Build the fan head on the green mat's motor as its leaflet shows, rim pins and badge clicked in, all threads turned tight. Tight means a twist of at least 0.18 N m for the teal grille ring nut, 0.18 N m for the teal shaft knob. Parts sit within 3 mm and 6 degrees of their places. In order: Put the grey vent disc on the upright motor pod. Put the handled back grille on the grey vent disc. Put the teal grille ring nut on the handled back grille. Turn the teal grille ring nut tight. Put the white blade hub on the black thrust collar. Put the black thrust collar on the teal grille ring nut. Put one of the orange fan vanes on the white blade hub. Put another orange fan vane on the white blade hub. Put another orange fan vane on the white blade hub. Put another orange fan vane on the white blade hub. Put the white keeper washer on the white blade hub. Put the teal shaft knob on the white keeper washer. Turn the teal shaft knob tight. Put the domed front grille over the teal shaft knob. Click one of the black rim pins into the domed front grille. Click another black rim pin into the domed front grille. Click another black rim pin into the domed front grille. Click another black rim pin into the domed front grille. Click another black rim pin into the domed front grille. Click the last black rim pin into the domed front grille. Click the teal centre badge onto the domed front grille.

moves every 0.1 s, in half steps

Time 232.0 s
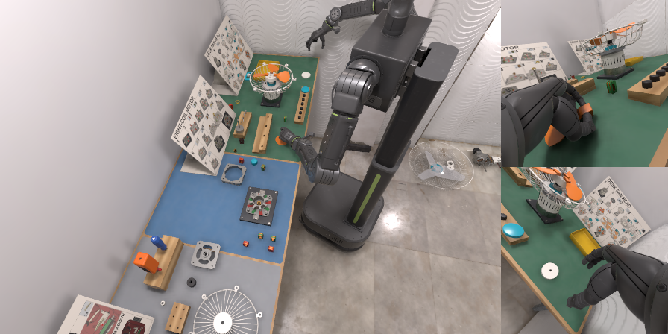C555 R576742622499600500400499499064t512501605i520578605m505578605r492534556l482533551e655670585 L526778494499576565574544450005t515474590i515450592m505463554r492466549l482467544e552716391

Le585524506
Le594524512
Le583520517
Lr499499500l500499500e565514516
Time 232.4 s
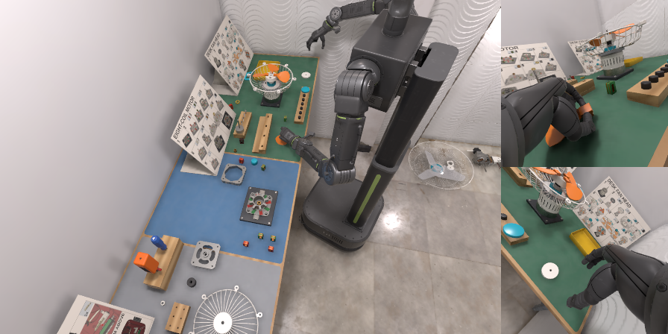C555 R576742622499600500400499499064t512501605i520578605m505578605r492534556l482533551e655670585 L526778495499576565574544449005t515474590i515451592m505462553r492466547l482466543e566720393

L499502496e546510515
Le531506511
Le523504510
hold
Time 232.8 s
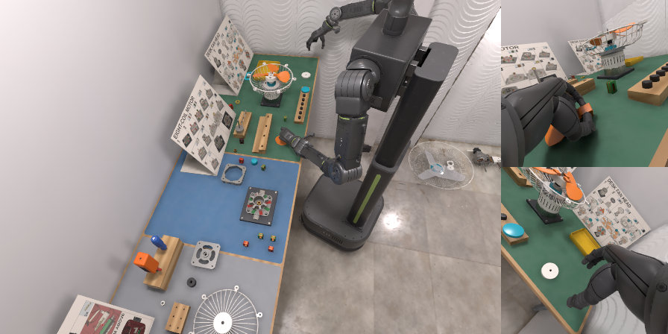C555 R576742622499600500400499499064t512501605i520578605m505578605r492534556l482533551e655670585 L526778494499576565574544450005t515474590i515451592m505462553r491465548l482465543e572721395

L503500498e516504508
Le515504506
hold
Le509502506
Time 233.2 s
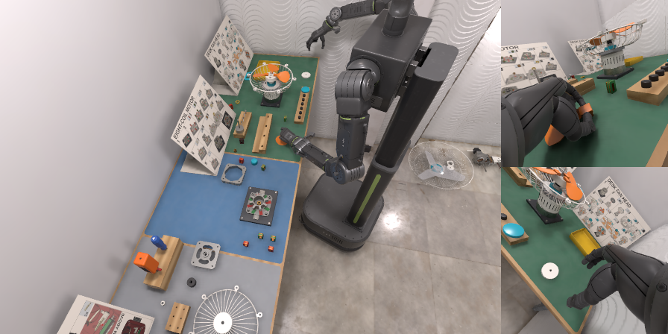C555 R576742622499600500400499499064t512501605i520578605m505578605r492534556l482533551e655670585 L526778494499576565574544450005t515474590i515451592m505462553r491465548l482465543e574722396

hold
L500494497
L500486497
L500476497
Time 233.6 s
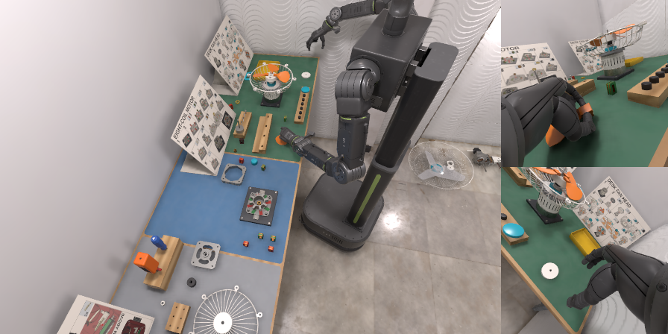C555 R576742622499600500400499499064t512501605i520578605m505578605r492534556l482533551e655670585 L526777494499576565574544450005t515474590i515451592m505462553r491465548l482465543e575721396

L500470497
L502456499
L500440500e498490477
L498422507499500498500e493490478
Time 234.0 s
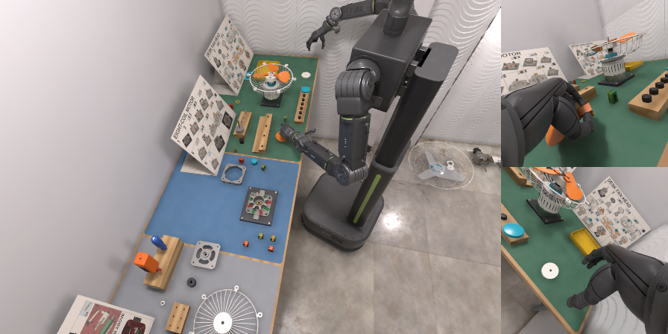C555 R576742622499600500400499499064t512501605i520578605m505578605r492534556l482533551e655670585 L527769494499576564574544449005t515474590i515451592m505462553r491465548l482465543e577720393

L493408520498496497500e490496490
L487402542495492496500e490508517
L481400564492488493500e491524552
L477402580488484491500e490534583
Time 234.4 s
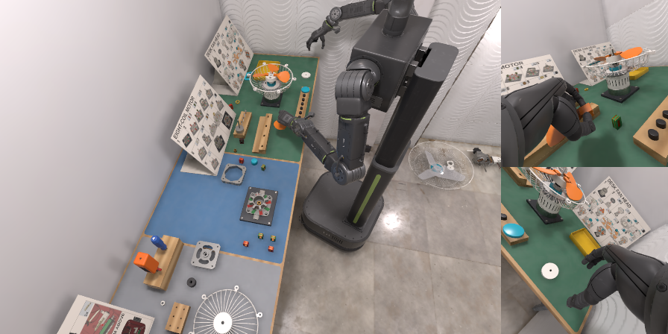C555 R576742622499600500400499499064t512501605i520578605m505578605r492534556l482533551e655670585 L524753502498579562578540452005t515474590i515451592m505462553r491465548l482465543e575721395

L476402588487484490500e484538605
L477404592487484490500e458532614
L476406594486482488500e426524618
L474416598486480488500e400510626
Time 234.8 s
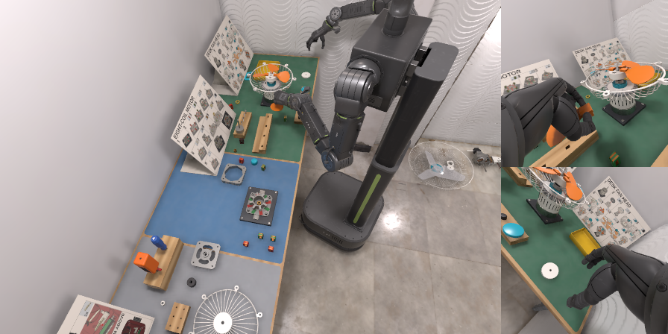C555 R576742622499600500400499499064t512501605i520578605m505578605r492534556l482533551e655670585 L520739516498583556584532456005t515474590i515451592m505462553r491465548l482465543e569727413

L470428606485480486500e387494636
L467442613485478486500e401480648
L465458619485478484500e431468660
L466472621484476482500e445454659
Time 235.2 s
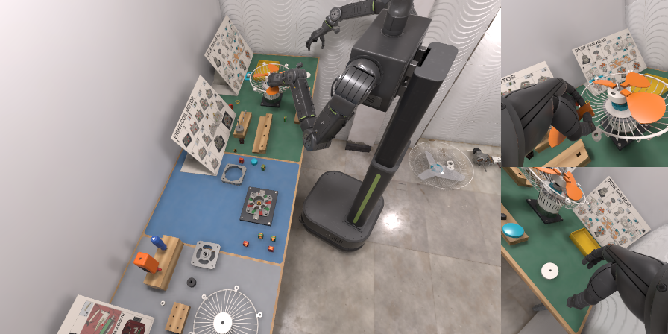C555 R576742622499600500400499499064t512501605i520578605m505578605r492534556l482533551e655670585 L513729538499588547593519467005t515474590i515451592m505462553r491465548l482465543e552725438

L469484621484478482500e438438647
L472500609486480485500e432428619
L475518586489484488500e436432588
L481534557493488490500e451448555
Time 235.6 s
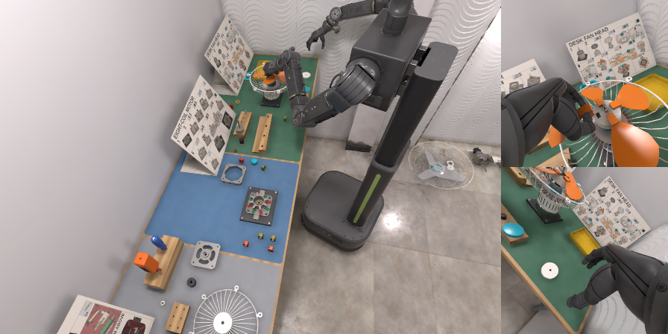C555 R576742623499600500400499499064t512501605i520578605m505578605r492534556l482533551e655670585 L509729556501592539597508477005t515474590i515451592m505462553r491465548l482465543e542714459

L489540528e462466526
L494536509e475482506
Le487492500
hold
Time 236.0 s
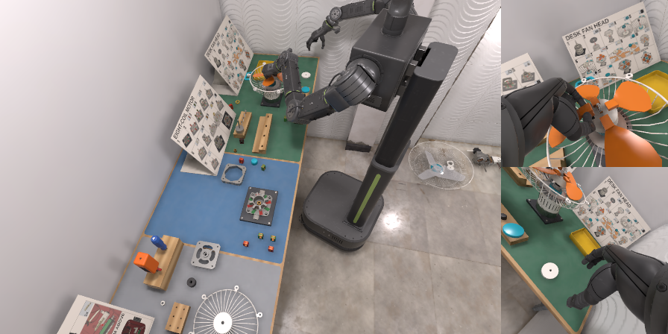C555 R576742622499600500400499499064t512501605i520578605m505578605r492534556l482533551e656670585 L508735559502592538598506479005t515474590i515451592m505462553r491465548l482465543e537710462

hold
hold
hold
L502500496500498500500
L502500496493498500500e494490512
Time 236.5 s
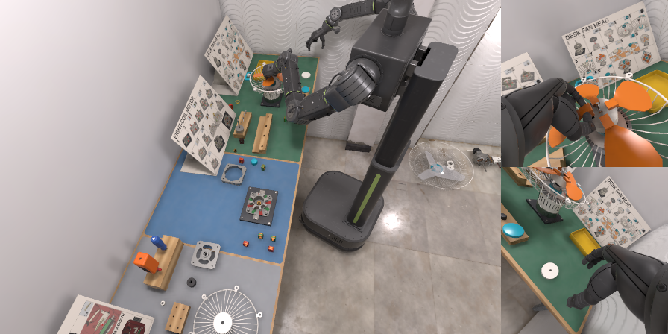C555 R576742622499600500400499499064t512501605i520578605m505578605r492534556l482533551e655670585 L508735559502592538598506479005t515474590i515451592m505462553r491465548l482465543e537710462

L502500496487498502500
L500500497482498503500
L500500497481498502500
L502506496486498501500e494484519
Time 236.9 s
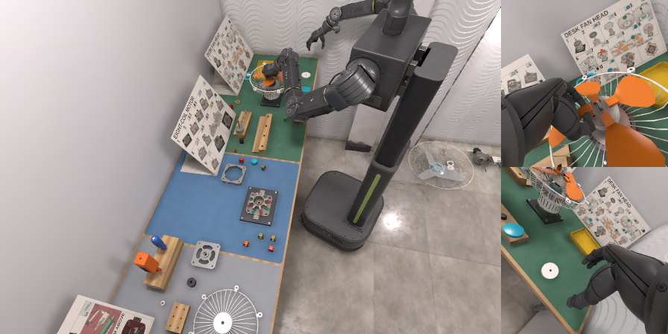C555 R576742622499600500400499499064t512501605i520578605m505578605r492534556l482533551e655670585 L508736559501595530598506480005t515474590i515451592m505462553r491465548l482465543e536708465

L503508498
L502510496e488490504
L500512497e488490501
L500514497e487490500
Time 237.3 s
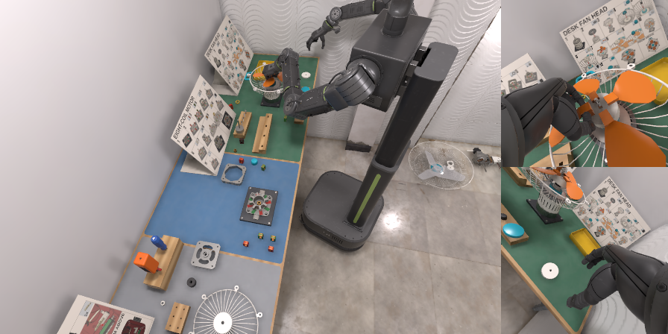C555 R576742622499600500400499499064t512501605i520578605m505578605r492534556l482533551e656670585 L508737559500596527598505480005t515473589i515450591m505462553r491465548l482465543e534706466

L500498497e504500505
Lt499494498r500499499
L502496499
hold
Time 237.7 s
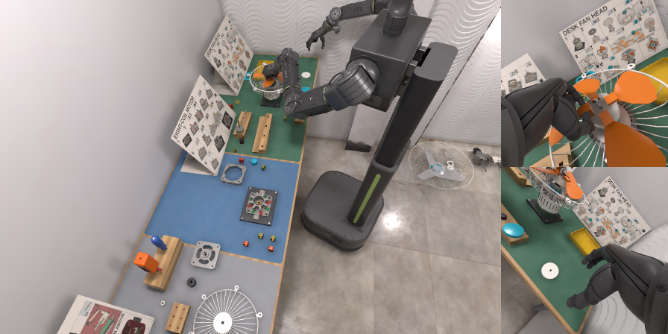C555 R576742622499600500400499499064t512501605i520578605m505578605r492534556l482533551e655670585 L508737559501596526598505480005t514473589i515450592m505462553r491464547l482465543e535706466

hold
hold
hold
L500498497501500502500
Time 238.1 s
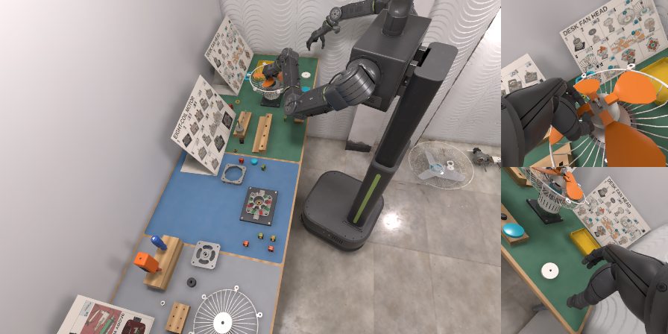C555 R576742622499600500400499499064t512501605i520578605m505578605r492534556l482533551e656670585 L508737559501596526598505480005t514473589i515450592m505462553r491464547l482465543e535706466

L500500497502498503500
L500500497502496506500e496496501
L502504496502496506500
L500506497502496506500e488490501
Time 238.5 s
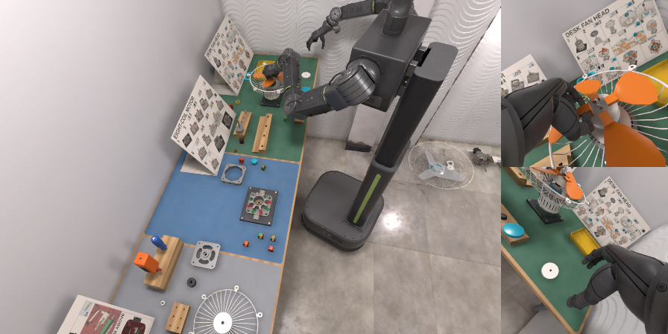C555 R576742622499600500400499499064t512501605i520578605m505578605r492534556l482533551e656670585 L508737559497596528598508482005t514473589i515450592m505462553r491464547l482465543e534706466

L500510497
L500512497e487488502
L500498497e502498503
Lt501495500i502509495
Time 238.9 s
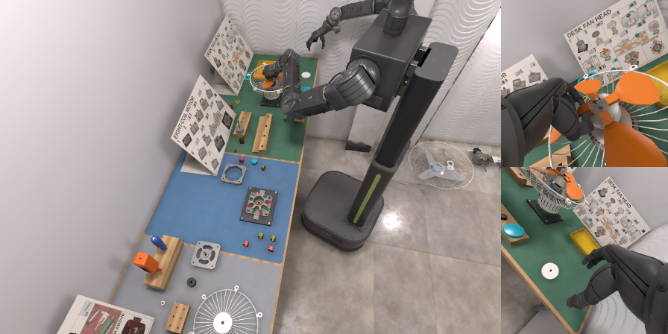C555 R576742622499600500400499499064t512501605i520578605m505578605r492534556l482533551e655670585 L508737558496596528598509483004t514473588i515450592m505462553r491464547l482465543e533705465

hold
hold
hold
hold
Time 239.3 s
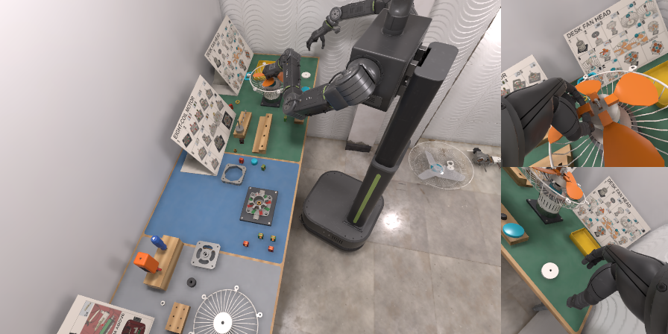C555 R576742622499600500400499499064t512501605i520578605m505578605r492534556l482533551e655670585 L508737559496596528598509483005t514474590i516451591m505462553r491464547l482465543e533705466

hold
L500498497
hold
Lt502493498i501508496
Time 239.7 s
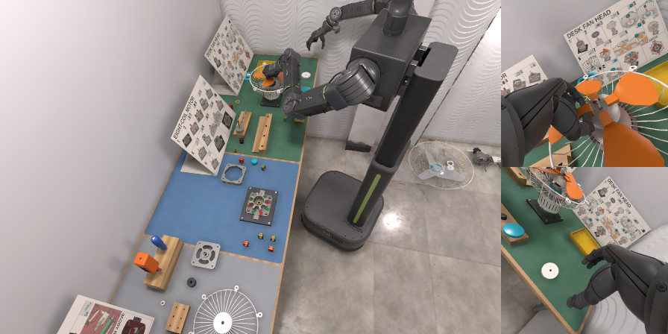C555 R576742622499600500400499499064t512501605i520578605m505578605r492534556l482533551e655670585 L508737559496596528598509483005t514474590i516451591m505462553r491464547l482465543e533705466

hold
hold
hold
hold
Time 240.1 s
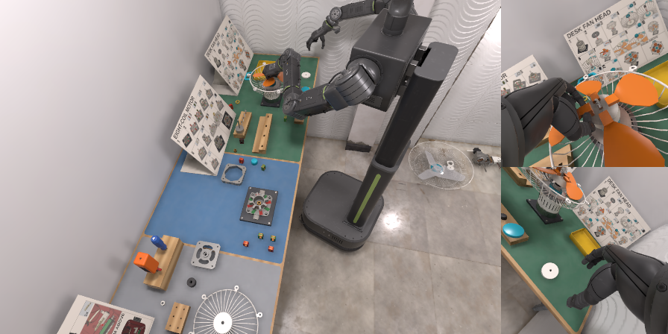C555 R576742622499600500400499499064t512501605i520578605m505578605r492534556l482533551e655670585 L508737559496596528598509483005t515474590i516451591m505462553r491464547l482465543e533705466

R484494489
R466490481500502500500
R437484467
R415478457500504500500
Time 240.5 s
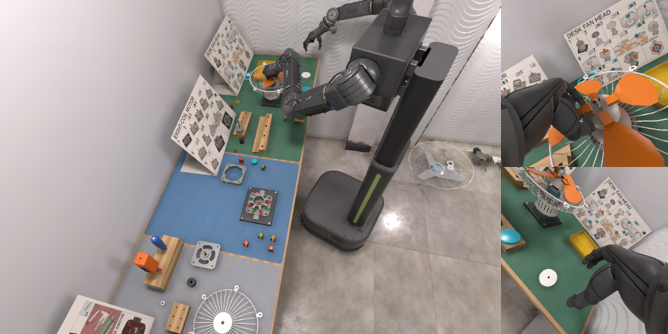C555 R569740619499600500400499500064t512501605i520578605m505578605r492534556l482533551e653671585 L508737559496596528598509483005t515474590i516451591m505462553r491464547l482465543e533705466

R397474447500504500500
R389472443500506500500
R387472443502506499500
R384470442501506502500 L500498497
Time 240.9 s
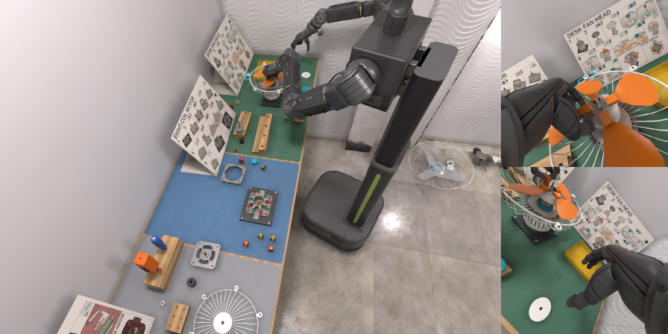C555 R550736610500600500400500503064t512501605i520578605m505578605r492534556l482533551e643673587 L508737559496596528598509483005t515474590i516451591m505462553r491464547l482465543e533705466

R385470441501506502500
R385470441501506502500
R392472444e409506496
R401474449502504499500
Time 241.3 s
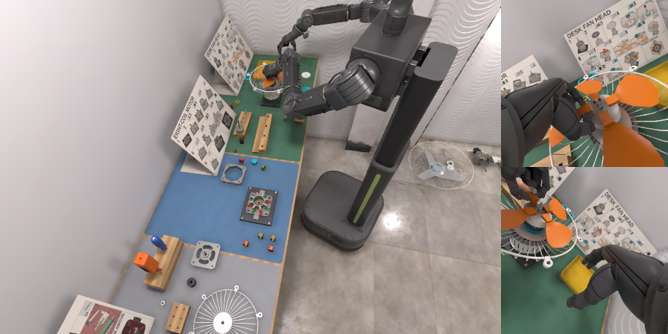C555 R533732602500600500400500506064t512501605i520578605m505578605r492534556l482533551e629676586 L508737559496596528598509483005t515474590i516451591m505462553r491464547l482465543e533705466

R421478459500504500500
R445484471
R471490482501502502500
hold
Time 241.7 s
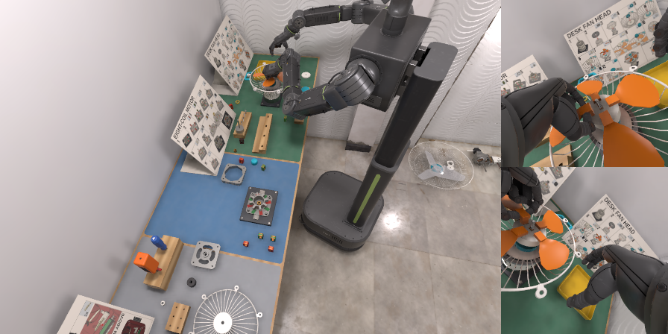C555 R522729597500600500400500508064t512501605i520578605m505578605r492534556l482533551e619676585 L508737559496596528598509483005t515474590i516451591m505462553r491464547l482465543e534705466

hold
hold
L500498500e509504506
L499492506498500497500t501492497i501507497e547518519
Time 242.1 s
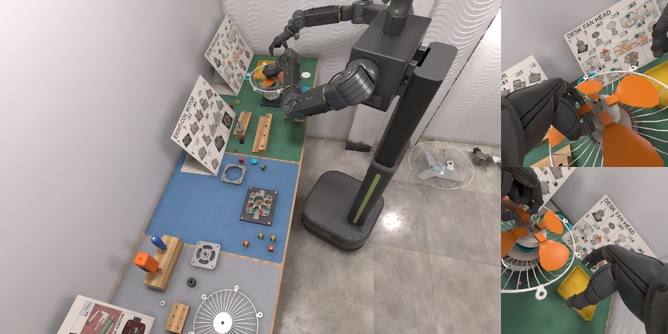C555 R522729596500600500400500508064t512501605i520578605m505578605r492534556l482533551e619676585 L508737559496596528598509483005t515474590i516451591m505462553r491464547l482465543e534705466

L497498500492498496500e581528531
R500498497 L499506496489498496500
L498514491490498497500
L500514493
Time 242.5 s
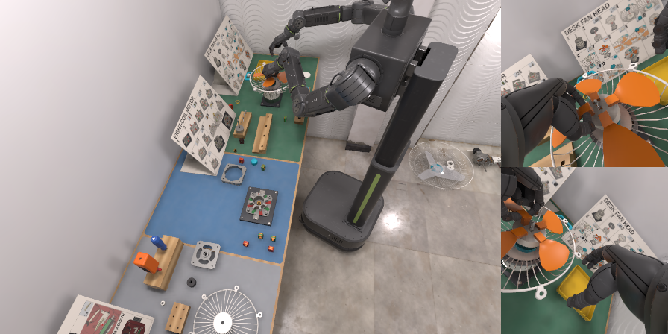C555 R522729597500600500400500508064t512501605i520578605m505578605r492534556l482533551e619676585 L508737559498597523598506483005t515474590i515451591m505462553r491464547l482465543e544709470

L499514496e492494503
L499498498e500498503
L500496500e504498505
hold
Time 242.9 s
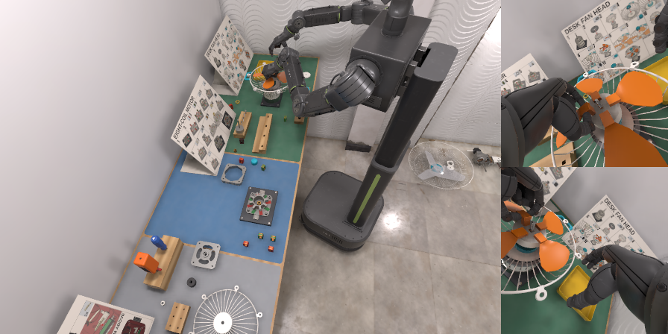C555 R522729596500600500400500508064t512501605i520578605m505578605r492534556l482533551e618676585 L507737559498597523598505483005t515474590i515450591m505462553r491464547l482465543e544709470

hold
hold
hold
L500498497
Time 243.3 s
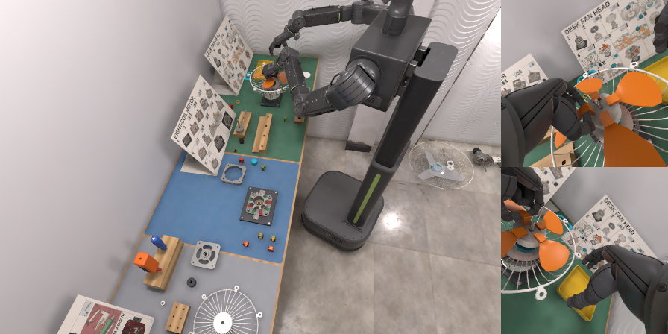C555 R522729596500600500400500508064t512501605i520578605m505578605r492534556l482533551e619676585 L507737559498597523598506483005t515474590i515450591m505462553r491464547l482465543e544709470

L500496497499500498500e510498507
hold
hold
hold
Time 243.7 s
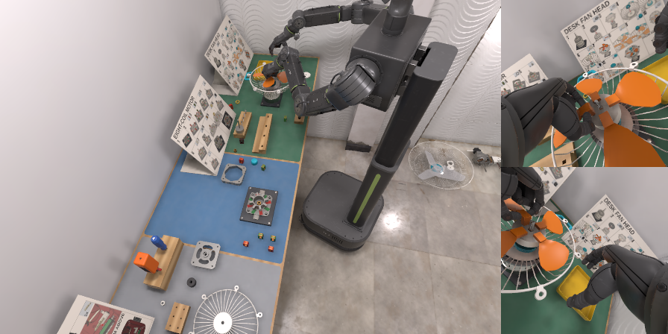C555 R522729597500600500400500508064t512501605i520578605m505578605r492534556l482533551e619676585 L507737559499598522598505483005t515474590i515450592m505462553r491464547l482465543e546709471

hold
hold
hold
L502496496
hold
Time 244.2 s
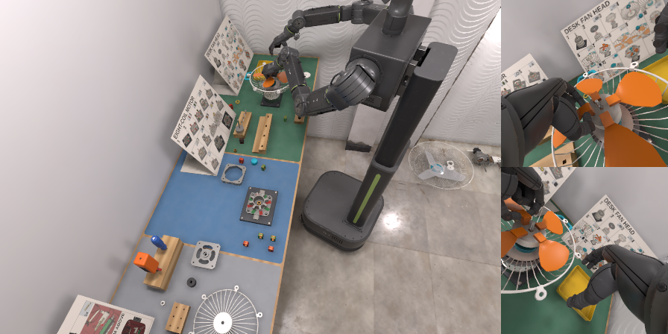C555 R522729596500600500400500508064t512501605i520578605m505578605r492534556l482533551e619676585 L507737559499598522598505483005t515474590i515450592m505462553r491464547l482465543e546709471

hold
L499498496
hold
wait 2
R499494496
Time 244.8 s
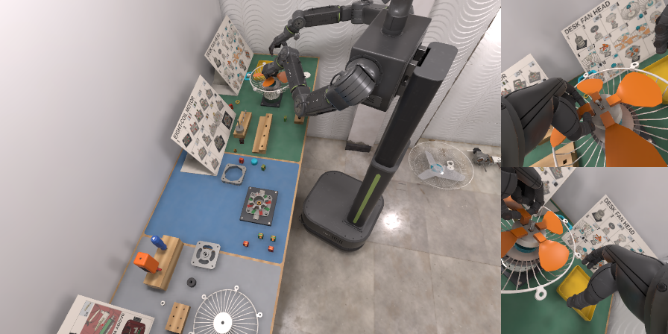C555 R522729596500600500400500508064t512501605i520578605m505578605r492534556l482533551e619676585 L507737558499598522598505483005t515474590i515450592m505462553r491464547l482465543e546709470

R498492497
hold
R498494497
hold
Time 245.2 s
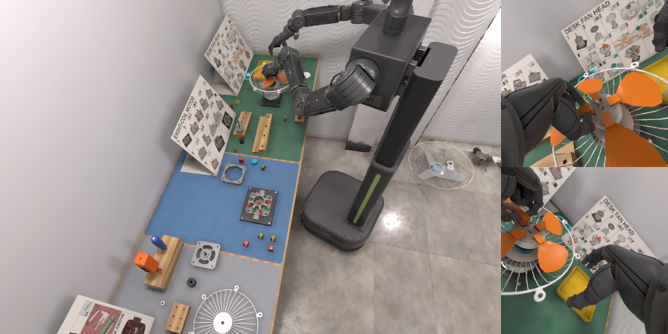C555 R521728596500600500400500508064t512501605i520578605m505578605r492534556l482533551e618676585 L507737558499598522598505483005t515474590i515450592m505462553r491464547l482465543e546709470

hold
hold
L500500497498502501500
L500500497498504501500
L500500497497506502500
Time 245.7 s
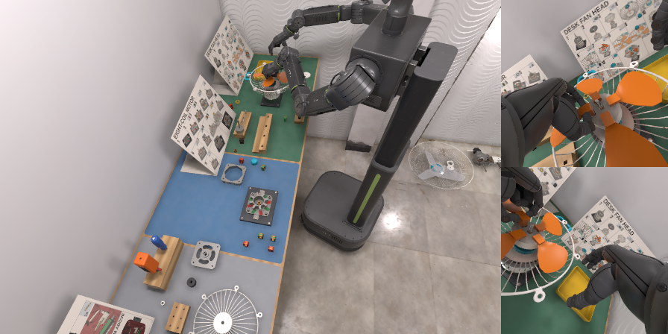C555 R521728596500600500400500508064t512501605i520578605m505578605r492534556l482533551e618676585 L507737558499598521598505482005t515474590i515450592m505462553r491464547l482465543e545709470

L500498497497506502500
hold
hold
hold
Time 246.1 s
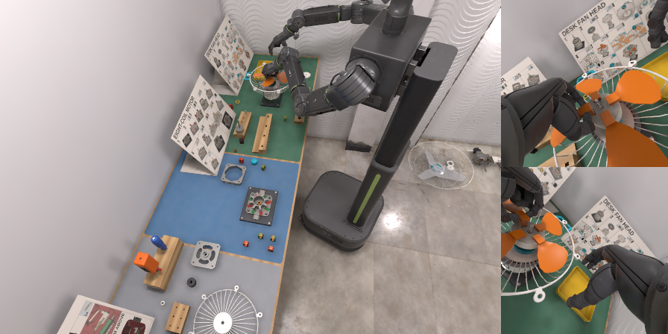C555 R521728596500600500400500508064t512501605i520578605m505578605r492534556l482533551e618676585 L507737558499598520598506479005t515474590i515450592m505462553r491464547l482465543e545709470

hold
Le491496502
L500500497
hold
L502498499
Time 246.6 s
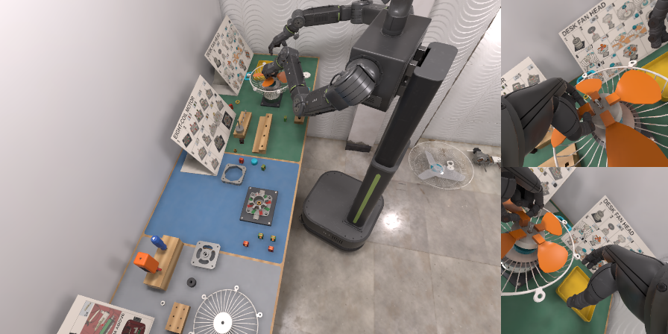C555 R521728596500600500400500508064t512501605i520578605m505578605r492534556l482533551e618676585 L507737559498598520598506479005t515474590i515450592m505462553r491464547l482465543e544709470

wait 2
L500498497
hold
L500500497
L500502497e489494498
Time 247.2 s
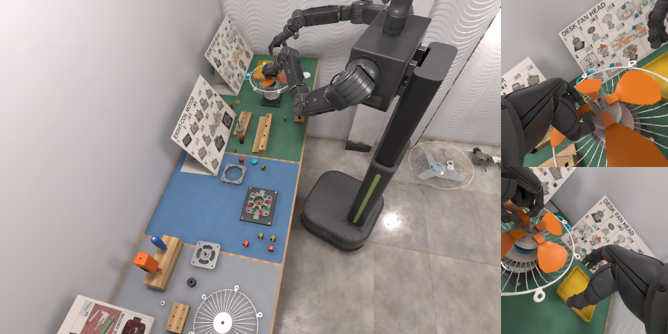C555 R521728596500600500400500508064t512501605i520578605m505578605r492534556l482533551e618676585 L507737559499598520598506479005t515474590i515450592m505462553r491464547l482465543e544708470

L500506497e483492498
L500506497e482492496
L499508496e483494498
L499508496e486494498
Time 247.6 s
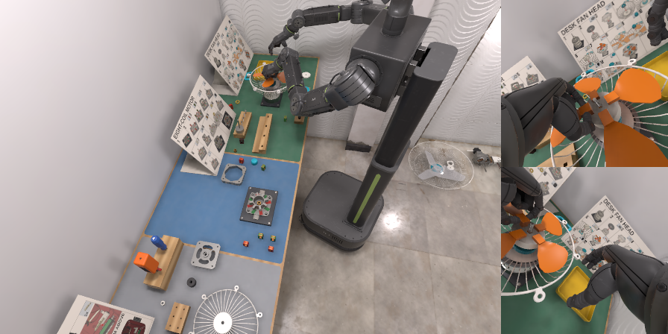C555 R521728596500600500400500508064t512501605i520578605m505578605r492534556l482533551e618676585 L507738559498598520598506479005t515474590i515450592m505462553r491464547l482465543e541708470

L500508497e486494498
L502510496e487492500
L502510496e487492500
L499508496e487492500
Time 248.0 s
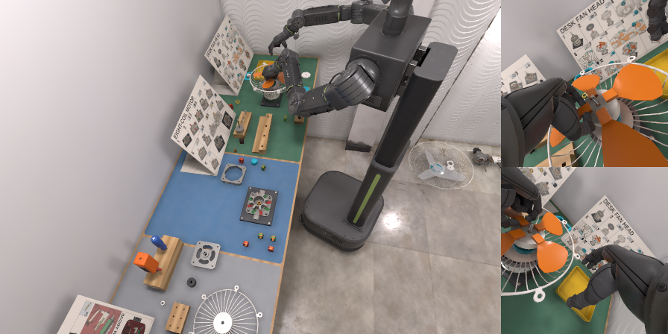C555 R521728596500600500400500508064t512501605i520578605m505578605r492534556l482533551e618676585 L507740559498598520598506479005t515474590i515450592m505462553r491464547l482465543e539707469

L500506497
L500498497
hold
hold
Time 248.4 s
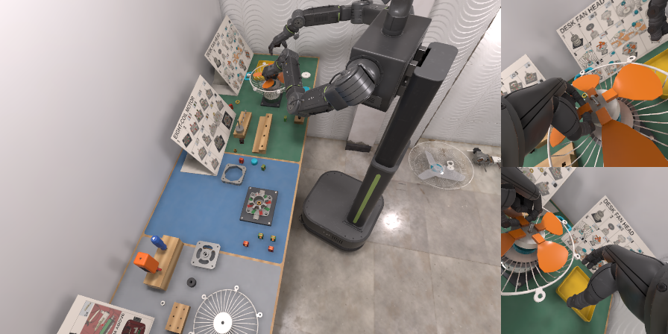C555 R521728596500600500400500508064t512501605i520578605m505578605r492534556l482533551e618676585 L507740559498598520598506479005t515474590i515450592m505462553r491464547l482465543e538706469

hold
hold
hold
hold
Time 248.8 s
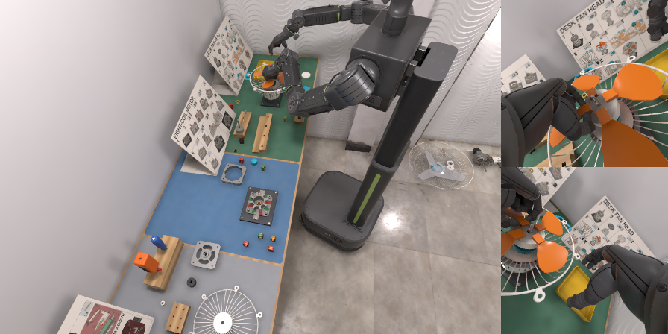C555 R521728596500600500400500508064t512501605i520578605m505578605r492534556l482533551e618676585 L507740559498598520598506479005t515474590i515450592m505462553r491464547l482465543e538706469

L500498497e472480499
Le443460498
Le424442499
Le425430504
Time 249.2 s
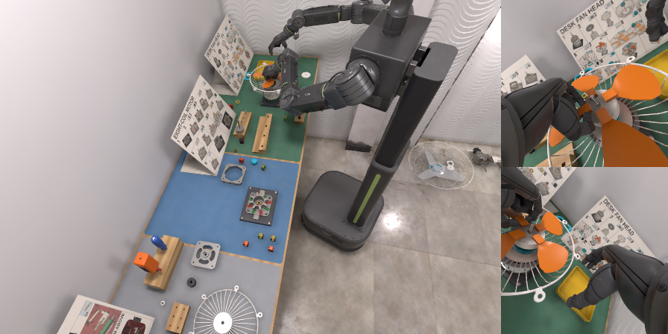C555 R521728596500600500400500508064t512501605i520578605m505578605r492534556l482533551e618676585 L508740559498598520598506479005t514474590i515450592m505462553r491464547l482465543e531701468

Le432422509
Le440416513
Le447410520
Le458406524
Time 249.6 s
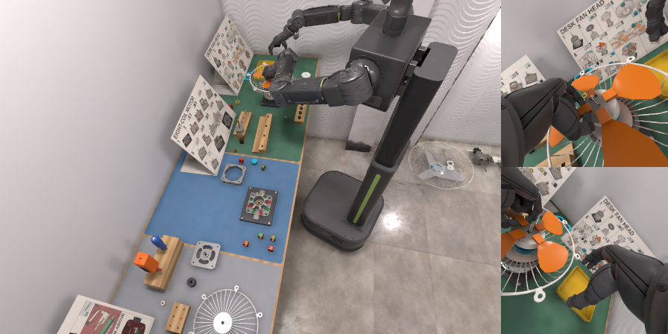C555 R521728596500600500400500508064t512501605i520578605m505578605r492534556l482533551e618676585 L508740559498598520598506479005t514474590i515450592m505462553r491464547l482465543e520688470

R504500499 Lt501495498i501505497e470412527
R517510502 L498496497t500499500i500501500e484434522
R534524509500498500500 Lt500501500i500499500e494460515
R556540518500496500500 Lt500502500i500499500
